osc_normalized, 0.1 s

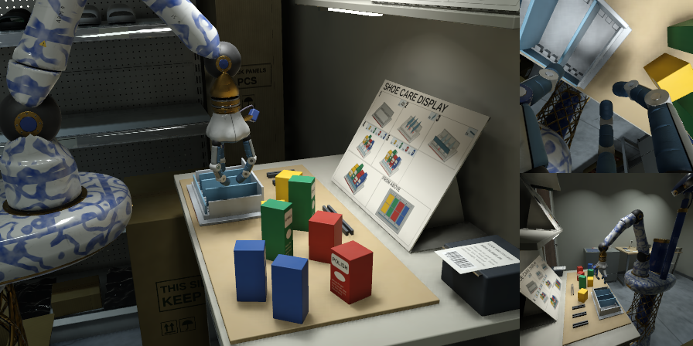R 435 -67 984, 2 3 -100, -3 -100 -3, 50, tips 0 -64 147, 15 9 146, -15 9 146. Base. Camera 62 -1067 1388, 38 86 -35, 91 -42 -4

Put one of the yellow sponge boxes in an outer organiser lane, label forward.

[0.046, -0.155, 0.000, -0.002, 0.013, -0.114, 0.29, 0.000, 0.000, 0.000, 0.000, 0.000, 0.000, 0.000, 0.000, 0.000, 0.000, 0.000, 0.000]
